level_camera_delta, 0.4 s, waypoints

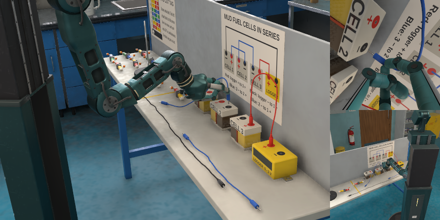R 173 606 1513, 88 35 30, 34 -94 11, 13, tips 0 28 103, 7 4 149, -7 4 149. Base. Camera 743, -3 40 92, 100 7 0

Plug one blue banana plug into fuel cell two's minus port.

R499511501500500501498t500500500i487493491m513493491
